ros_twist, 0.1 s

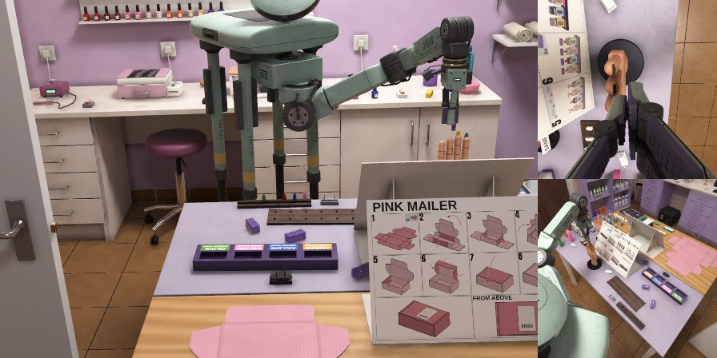R 758 156 292, 0 0 -100, -84 55 0, 1. Base. Camera 1973 -1147 830, -80 47 -38, 52 86 -4

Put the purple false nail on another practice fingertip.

twist: {linear: {x: 0.016, y: -0.045, z: 0.000}, angular: {x: 0.00, y: 0.00, z: 0.09}}
gripper: {position: 0.000}
cmd_vel: {linear: {x: 0.000, y: 0.000}, angular: {z: 0.00}}
